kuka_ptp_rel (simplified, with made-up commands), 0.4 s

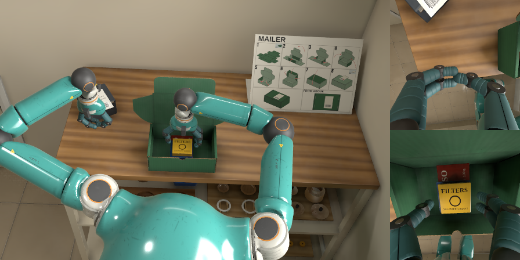R joints 131 31 -72 92 -87 93 -13, 479 90 84, 13 4 -99, 22 -97 -1, 81, tips 0 -49 145, 12 48 147, -12 48 147. L joints 135 114 -78 123 -71 96 -49, 413 372 149, 14 0 -99, 1 -100 0, 0, tips 0 6 129, 12 -3 130, -12 -3 130. Torso joints 299. Base. Camera -489 -131 1234, 66 12 -74, 23 -97 4

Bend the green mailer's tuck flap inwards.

R: PTP_REL {A1 3.02, A2 0.08, A3 2.11, A4 -2.37, A5 2.73, A6 2.94, A7 -1.24}
R: GRIP(80.3)
L: PTP_REL {A1 -0.02, A2 -0.07, A3 -0.02, A4 -0.06, A5 -0.02, A6 -0.01, A7 0.00}
